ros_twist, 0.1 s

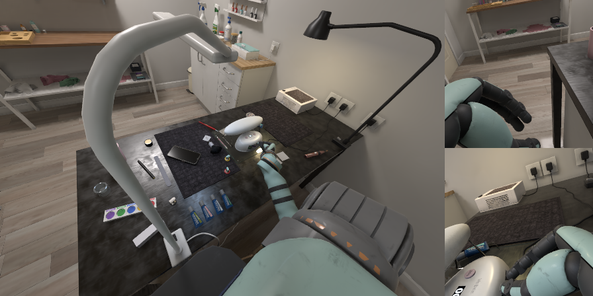R 376 -580 63, 86 -24 -45, -27 -96 0, 0, tips 13 31 105, 14 47 106, 5 37 62. L 418 311 117, 10 -56 -82, -99 -17 0, 17, tips 13 -24 104, 20 -54 105, 6 -54 106. Base. Head -40 41. Camera 142 -55 578, 46 -49 -74, -64 -76 11

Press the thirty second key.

right_twist: {linear: {x: 0.079, y: -0.030, z: 0.163}, angular: {x: 0.13, y: 0.63, z: -0.03}}
right_gripper: {position: 0.000}
right_thumb: {thumb_x: 0.000, thumb_y: -0.012, thumb_z: -0.003}
right_index: {index_x: 0.000, index_y: 0.000, index_z: 0.000}
right_middle: {middle_x: 0.000, middle_y: 0.000, middle_z: 0.000}
left_twist: {linear: {x: 0.000, y: 0.000, z: 0.000}, angular: {x: 0.00, y: 0.00, z: 0.00}}
left_gripper: {position: 0.017}
left_thumb: {thumb_x: 0.000, thumb_y: 0.000, thumb_z: 0.000}
left_index: {index_x: 0.000, index_y: 0.000, index_z: 0.000}
left_middle: {middle_x: 0.000, middle_y: 0.000, middle_z: 0.000}
cmd_vel: {linear: {x: 0.000, y: 0.000}, angular: {z: 0.00}}
head: {pan: 0.00, tilt: 0.00}
